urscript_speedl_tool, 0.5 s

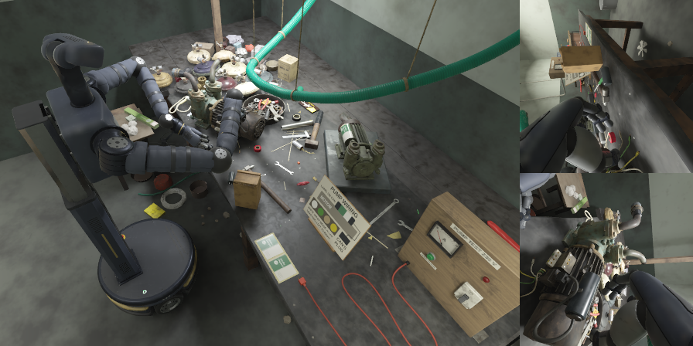R -106 929 1280, 42 80 43, -69 -3 72, 56, tips 15 11 124, 24 82 125, 6 82 125, -10 41 66, -22 39 60. L -264 1095 1208, 65 64 42, -54 0 84, 34, tips 15 -22 125, 24 -71 126, 6 -71 125, -10 -41 66, -22 -39 59. Base. Camera 1932, 0 73 68, 100 0 0

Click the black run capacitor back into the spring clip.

speedl(in_tool([0.008, 0.044, 0.014, 0.40, -0.04, 0.60]), a=5) # right
rq_move(105) # right
set_thumb([0.000, 0.000, 0.000]) # right
set_index([0.000, 0.000, 0.000]) # right
set_middle([0.000, 0.000, 0.000]) # right
set_ring([0.000, 0.000, 0.000]) # right
set_little([0.000, 0.000, 0.000]) # right
speedl(in_tool([0.024, 0.007, 0.001, 0.08, 0.13, 0.06]), a=5) # left
rq_move(165) # left
set_thumb([0.000, 0.000, 0.000]) # left
set_index([0.000, 0.000, 0.000]) # left
set_middle([0.000, 0.000, 0.000]) # left
set_ring([0.000, 0.000, 0.000]) # left
set_little([0.000, 0.000, 0.000]) # left
set_base([0.000, 0.000, 0.000])
